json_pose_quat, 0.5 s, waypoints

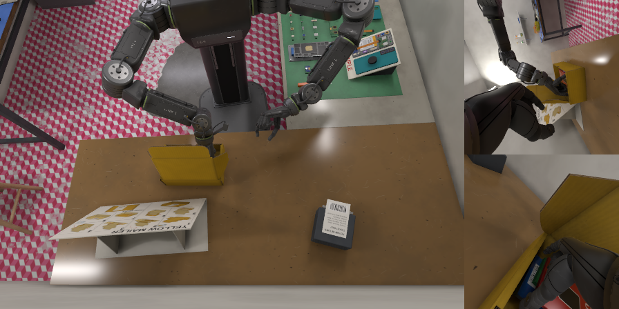R 570 -82 46, 1 0 -100, 99 -10 1, 60, tips 13 -10 103, 13 89 104, 5 36 62, -8 33 55, -18 33 50. L 543 117 176, 77 -44 -46, 40 90 -20, 18, tips 13 -18 104, 13 -61 105, 5 -36 62, -9 -34 55, -18 -33 49. Base. Camera 976 56 1089, -38 -6 -92, 11 99 -11
{"right": {"position": [0.570, -0.082, 0.046], "rotation": [0.005, 0.742, 0.671, 0.003], "gripper": 0.060, "thumb": [0.013, -0.010, 0.103], "index": [0.013, 0.089, 0.104], "middle": [0.005, 0.036, 0.062], "ring": [-0.008, 0.033, 0.055], "little": [-0.018, 0.033, 0.050]}, "left": {"position": [0.543, 0.117, 0.176], "rotation": [0.485, 0.127, 0.844, -0.190], "gripper": 0.018, "thumb": [0.013, -0.018, 0.104], "index": [0.013, -0.061, 0.105], "middle": [0.005, -0.036, 0.062], "ring": [-0.009, -0.034, 0.055], "little": [-0.018, -0.033, 0.049]}, "base": [0.000, 0.000, 0.000]}

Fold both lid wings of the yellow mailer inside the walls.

{"right": {"position": [0.527, -0.117, 0.140], "rotation": [-0.054, 0.710, 0.701, 0.046], "gripper": 0.039, "thumb": [0.013, 0.005, 0.105], "index": [0.013, 0.075, 0.105], "little": [-0.018, 0.033, 0.049]}, "left": {"position": [0.543, 0.118, 0.176], "rotation": [0.485, 0.128, 0.845, -0.189], "thumb": [0.012, -0.018, 0.104], "index": [0.013, -0.060, 0.105], "middle": [0.005, -0.037, 0.062], "little": [-0.018, -0.033, 0.050]}}
